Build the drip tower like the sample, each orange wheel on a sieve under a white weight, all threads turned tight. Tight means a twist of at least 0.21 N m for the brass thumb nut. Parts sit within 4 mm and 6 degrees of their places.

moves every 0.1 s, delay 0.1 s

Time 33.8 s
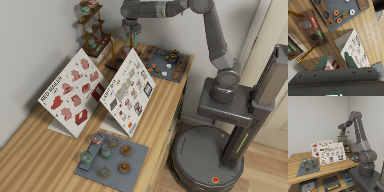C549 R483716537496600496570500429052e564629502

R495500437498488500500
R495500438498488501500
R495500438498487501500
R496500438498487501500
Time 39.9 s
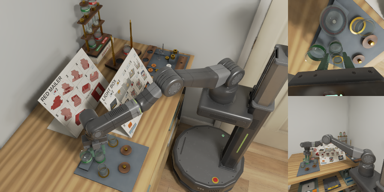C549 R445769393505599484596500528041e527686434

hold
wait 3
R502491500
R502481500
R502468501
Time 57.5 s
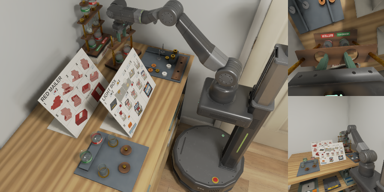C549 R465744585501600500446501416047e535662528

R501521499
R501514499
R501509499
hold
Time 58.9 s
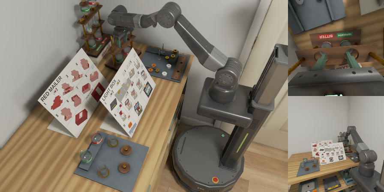C549 R465754585500600500446501416061e533665530

hold
R501492499
R501483499
R502472498
R503463495
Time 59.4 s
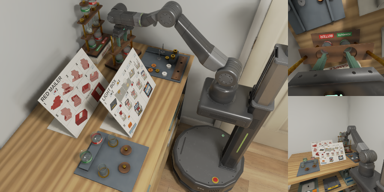C549 R465749585500600500446501416061e534664529

R508455486
R513451477500501500500
R518452467500503500500
R520458460500503500500
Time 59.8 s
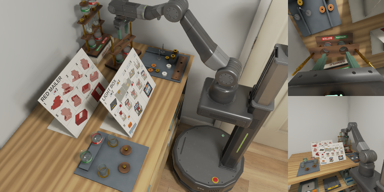C549 R469729578500600501445500417061e540653524

R521466454500503500500
R520473449500503500500
R517479444499503500500
R513485441499504499500
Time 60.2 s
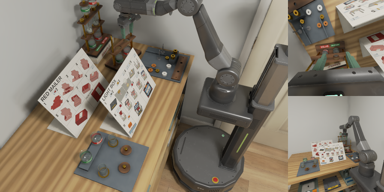C549 R477716557499600501441500419061e553637511

R508492440500504499500
R505497439500503500500
R503500439499503500500
R501502439499503500500
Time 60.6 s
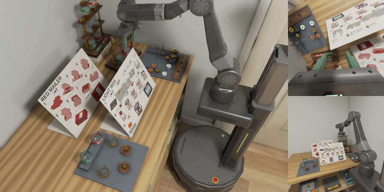C549 R481713530500600501436501423061e563629498

R500504439499503500500
R500505439500503500500
R500505440500503500500
R500505440499503500500
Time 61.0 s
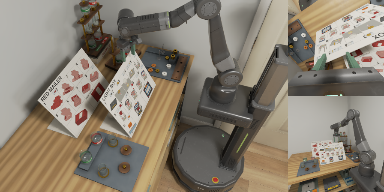C549 R480715503500600501433501426061e566626488

R500505440499503500500
R500505439499503501500
R500505439499503501500
R499506440499504500500
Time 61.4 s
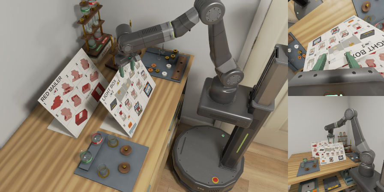C549 R479717476500600501429500429061e567627478

R496508441499504500500
R494511442500503500500
R490515443500503500500
R486519445499503500500
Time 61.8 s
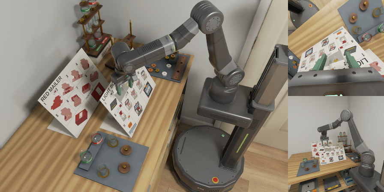C549 R477722449500600501425501433061e563630467

R481524450499503500500
R478529455499503501500
R477536461499503501500
R478541467499503501500
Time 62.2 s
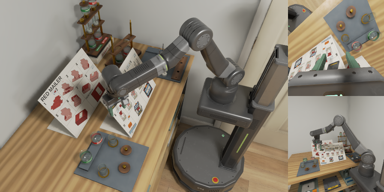C549 R468734427500600501422501437061e552641454

R482544475
R487544483499501500500
R492543491
R496539496
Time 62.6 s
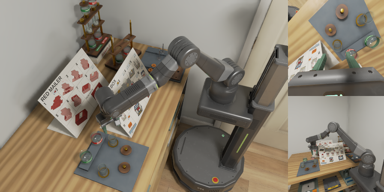C549 R460753417501600500420501439061e541655445

R499529498500500501500
R501518500
R501508501
hold
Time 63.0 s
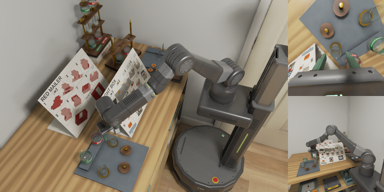C549 R460765416500600500420500439061e537662442

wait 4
R502499501
hold
hold
R501499501
hold
hold
R502503501
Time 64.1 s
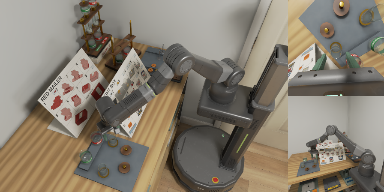C549 R460765416500600500420500439061e537662442

R502508501
R501512501
R501514501
R501513501
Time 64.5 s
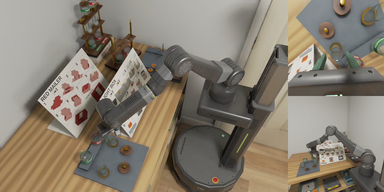C549 R460770416500600500420500439061e536663441

R502509500
R502504500
hold
R501499501
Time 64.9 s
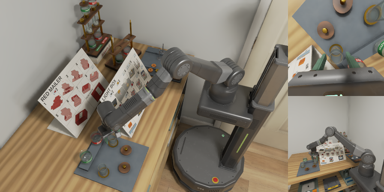C549 R460773416500600500420500439061e535666441

R501499501500500500460
R501499501500500500460
R501499501500500500460
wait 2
R501499500500500501460
hold
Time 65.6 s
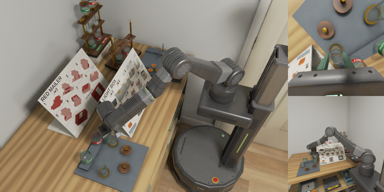C549 R460774416500600500420500439042e535666441

hold
hold
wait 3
R501491501
R501482501
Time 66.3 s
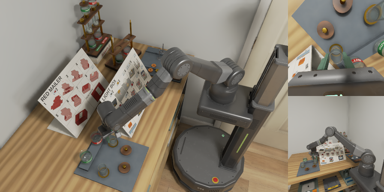C549 R460773416500600501420500439042e535666441

R502468501
R503456501
R504446503
R505440506
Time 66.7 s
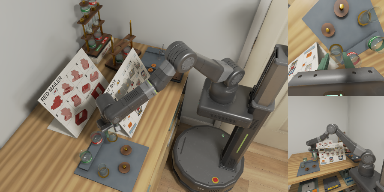C549 R460761416499600500420500439042e539659443

R508437511500501499500
R512439515
R517443522500502500500
R521447528500503500500
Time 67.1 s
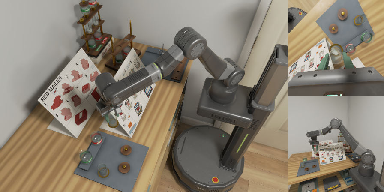C549 R464731422500600500420500440042e547647449

R525455537500504500500
R527464544500504500500
R525471551500504500500
R521477555500504499500
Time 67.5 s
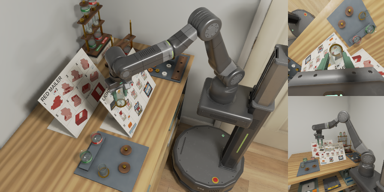C549 R474713439499600500417499445042e560633461

R516482559500504499500
R512486561501504500500
R509490563501504500500
R506492563500505500500
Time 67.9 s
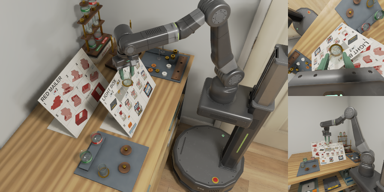C549 R481706465500600500413500450042e570626473

R504494564500505500500
R504494564501504500500
R505494564501503500500
R505494564501504500500
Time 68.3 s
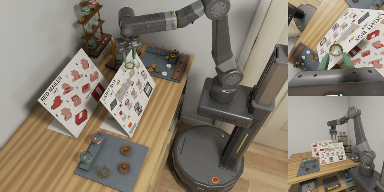C549 R482703493500600500410500456042e572624482

R504495564501504500500
R504495563500504500500
R504494563500504500500
R504494563501504500500
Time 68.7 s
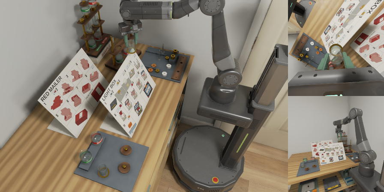C549 R484701521500600499408500462042e571624491

R503496563501504500500
R502498563501504500500
R499502562501504500500
R497506561500504500500
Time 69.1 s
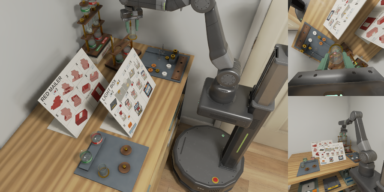C549 R485700549500600500405500467042e566628502

R492513560500504501500
R488519558501504500500
R484526553501504500500
R482532547501504501500
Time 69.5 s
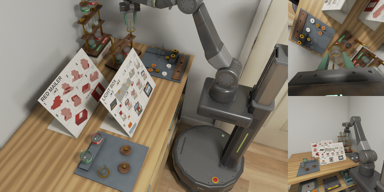C549 R480707575500600500404500473042e555638517

R483538540501504501500
R485541532501504500500
R489542522
R492539512
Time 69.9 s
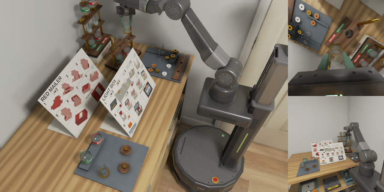C549 R473724593500600500402500479042e543654530

R497529505500500501500
R500519501
R501509499
hold
